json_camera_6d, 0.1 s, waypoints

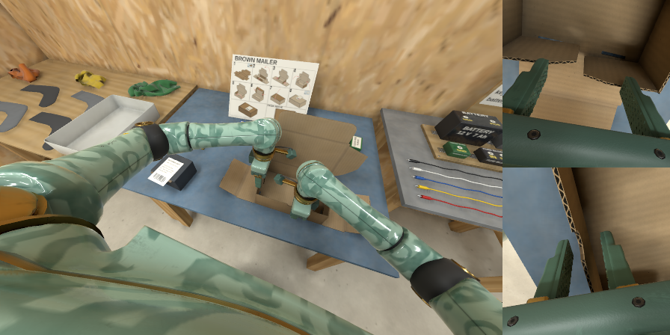R 153 150 580, -1 59 81, 34 -76 56, 29. L 39 30 619, 1 59 81, -33 76 -56, 73. Base. Camera 600, 0 -60 -80
{"right": {"position": [0.153, 0.150, 0.580], "rotation": [-0.940, -0.281, 0.191, 0.340, -0.756, 0.559], "gripper": 0.029}, "left": {"position": [0.039, 0.030, 0.619], "rotation": [0.945, 0.259, -0.199, -0.327, 0.764, -0.557], "gripper": 0.073}, "base": [0.000, 0.000, 0.000]}

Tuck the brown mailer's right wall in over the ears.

{"right": {"position": [0.153, 0.130, 0.553], "rotation": [-0.939, -0.284, 0.196, 0.345, -0.755, 0.558], "gripper": 0.042}, "left": {"position": [0.039, 0.034, 0.625], "rotation": [0.946, 0.260, -0.195, -0.325, 0.775, -0.542], "gripper": 0.074}, "base": [0.000, 0.000, 0.000]}
